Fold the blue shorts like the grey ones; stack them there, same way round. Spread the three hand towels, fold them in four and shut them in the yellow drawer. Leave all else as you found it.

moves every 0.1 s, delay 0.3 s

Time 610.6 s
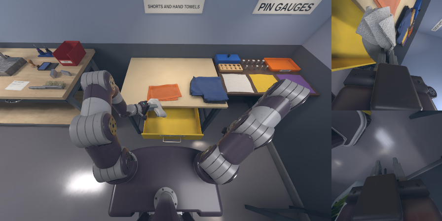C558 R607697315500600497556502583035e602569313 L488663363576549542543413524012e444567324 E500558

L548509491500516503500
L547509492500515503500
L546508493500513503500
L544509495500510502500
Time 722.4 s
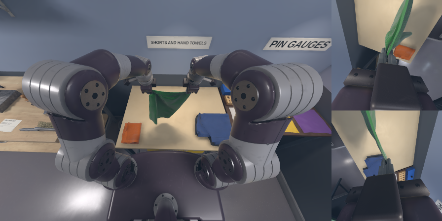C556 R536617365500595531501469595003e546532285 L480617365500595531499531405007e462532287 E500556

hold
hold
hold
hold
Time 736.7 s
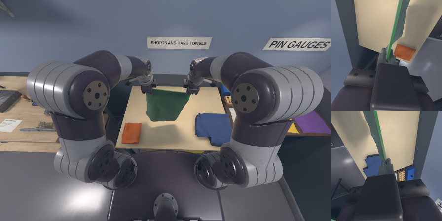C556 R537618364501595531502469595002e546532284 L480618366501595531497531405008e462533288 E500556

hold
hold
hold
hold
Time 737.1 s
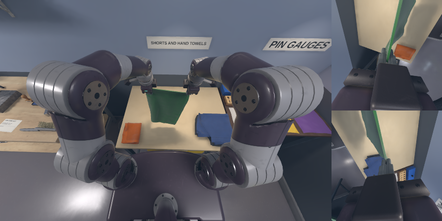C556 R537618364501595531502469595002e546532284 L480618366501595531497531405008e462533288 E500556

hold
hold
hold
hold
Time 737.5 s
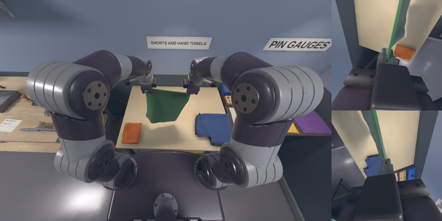C556 R537618364501595531502469595002e546532284 L480618366501595531497531405008e462533288 E500556

hold
hold
hold
hold
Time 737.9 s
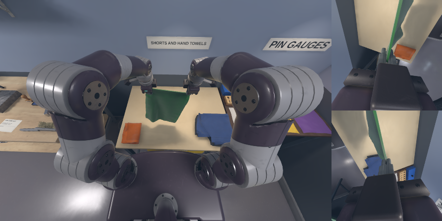C556 R537618364501595531502469595002e546532284 L480618366501595531497531405008e462533288 E500556

hold
hold
hold
hold
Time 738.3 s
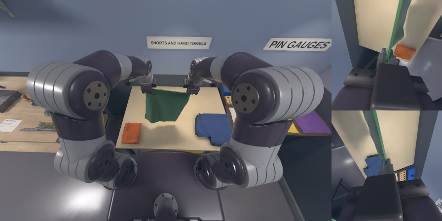C556 R537618364501595531502469595002e546532284 L480618366501595531497531405008e462533288 E500556

hold
hold
hold
hold
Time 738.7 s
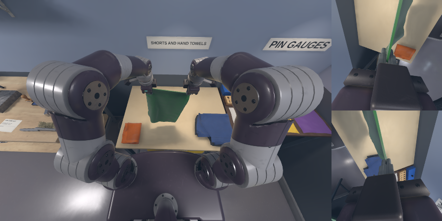C556 R537618364501595531502469595002e546532284 L480618366501595531497531405008e462533288 E500556

hold
hold
hold
hold
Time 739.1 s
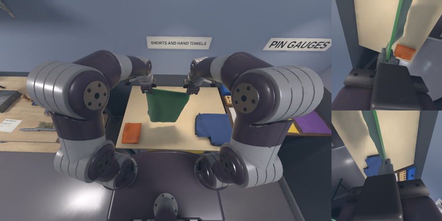C556 R537618364501595531502469595002e546532284 L480618366501595531497531405008e462533288 E500556

hold
hold
hold
hold
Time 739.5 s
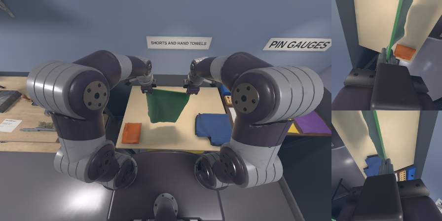C556 R537618364501595531502469595002e546532284 L480618366501595531497531405008e462533288 E500556

hold
hold
hold
hold
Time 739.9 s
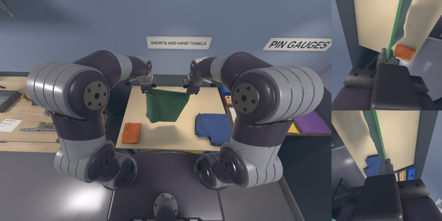C556 R537618364501595531502469595002e546532284 L480618366501595531497531405008e462533288 E500556

hold
hold
hold
hold
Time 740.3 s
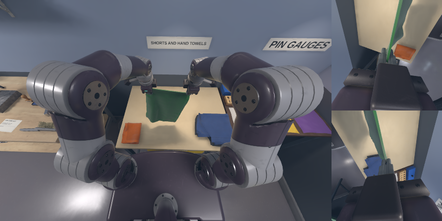C556 R537618364501595531502469595002e546532284 L480618366501595531497531405008e462533288 E500556

hold
hold
hold
hold
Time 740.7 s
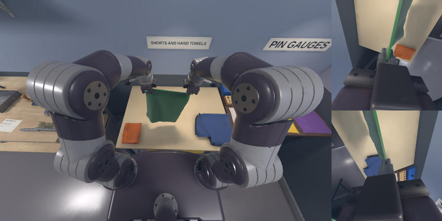C556 R537618364501595531502469595002e546532284 L480618366501595531497531405008e462533288 E500556

hold
hold
hold
hold
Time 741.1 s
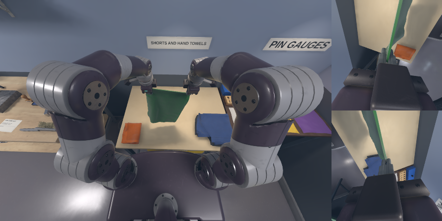C556 R537618364501595531502469595002e546532284 L480618366501595531497531405008e462533288 E500556

L500500499
R500497499 L501505499
R499494499 L502511499
R499492499 L503514498
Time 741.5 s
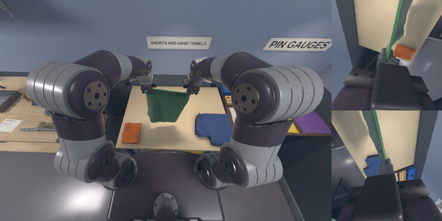C556 R537618364501595531502469595002e546532284 L480618366501595531497531405008e462533288 E500556

R499493499 L503514498
R499495499 L502508498
L501502499
hold
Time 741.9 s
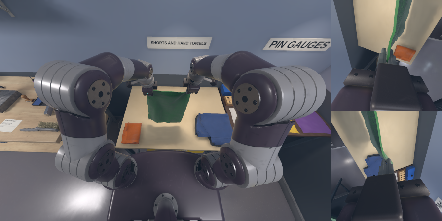C556 R536616364501595531502469595002e546532284 L481623366501595531497531405008e463534290 E500556

hold
hold
hold
B507501499
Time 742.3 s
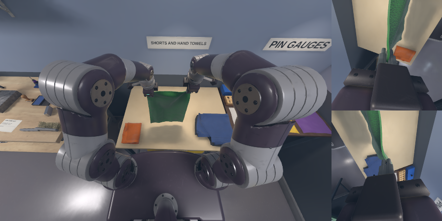C556 R536615364501595531502469595002e546532284 L481624366501595531497531405008e463534291 E500556

B520502497
B535503495
B546504494
B548504494
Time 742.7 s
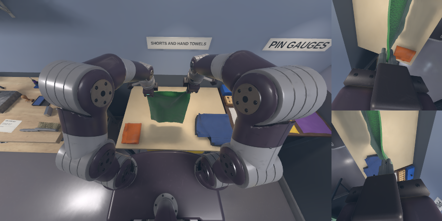C556 R536614365501595532502468595002e546532285 L481624366501595531497531405008e463534291 E500556

B542503494
B530502496
B513501498
hold
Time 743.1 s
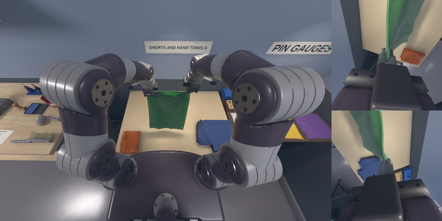C556 R536616364501595531502469595002e547532280 L481625366501595530497530405008e464534287 E500556

hold
hold
hold
hold
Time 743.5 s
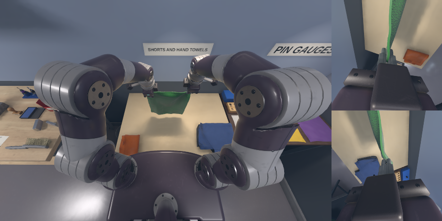C556 R536615363501595531502469595002e546532282 L481624365501595531497531405008e463534289 E500556

hold
hold
hold
hold
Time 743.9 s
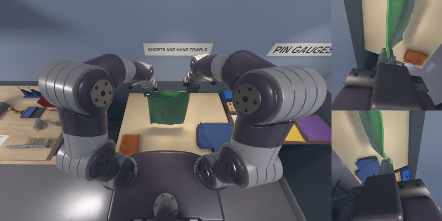C556 R536615364501595531502469595002e546532283 L481624366501595531497531405008e463534290 E500556

hold
hold
hold
hold
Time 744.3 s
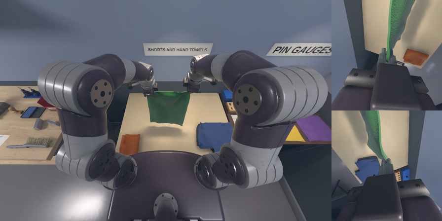C556 R536615364501595531502469595002e546532284 L481624366501595531497531405008e463534291 E500556

hold
hold
hold
hold
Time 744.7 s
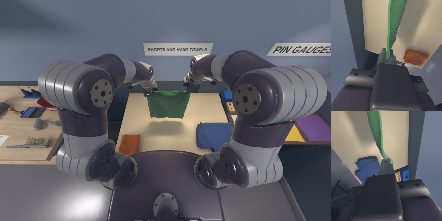C556 R536615364501595531502469595002e546532283 L481624366501595531497531405008e463534290 E500556

hold
hold
hold
hold
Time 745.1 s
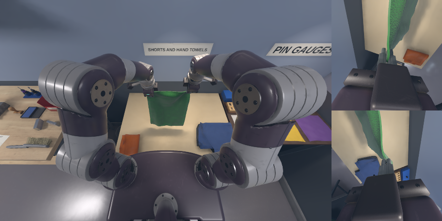C556 R536615364501595531502469595002e546532284 L481624366501595531497531405008e463534291 E500556

hold
hold
hold
hold
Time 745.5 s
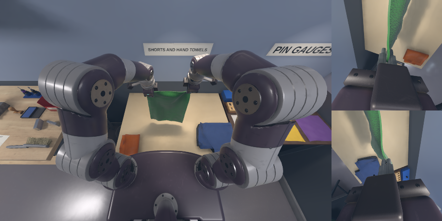C556 R536615364501595531502469595002e546532284 L481624366501595531497531405008e463534291 E500556

hold
hold
hold
hold
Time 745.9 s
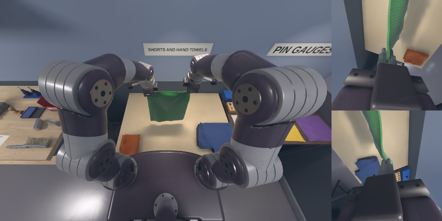C556 R536615364501595531502469595002e546532284 L481624366501595531497531405008e463534291 E500556

hold
hold
R499499508503500500500 L499499506503499500500
R499499518507499500500 L498499515507499500500
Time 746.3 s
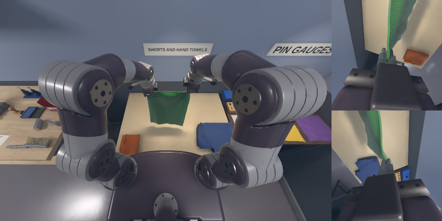C556 R536615364501595531502469595002e546532284 L481624366501595531497531405008e463534291 E500556

R498499529510499500500 L496499525511499500500
R498499536513499500500 L496498532513498500500
R498499540513499500500 L497498537513499500500
R498499540512499500500 L498499538512500500500
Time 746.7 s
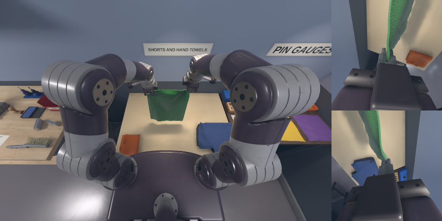C556 R536615369501593537501463593002e546532286 L481624370501593537498537407008e463535292 E500556

R498499540512500500500 L498499540512500500500
R498499540512500500500 L497499540512500500500
R498499539512500500500 L497500539511500500500
R498502537512500500500 L498502538511500500500
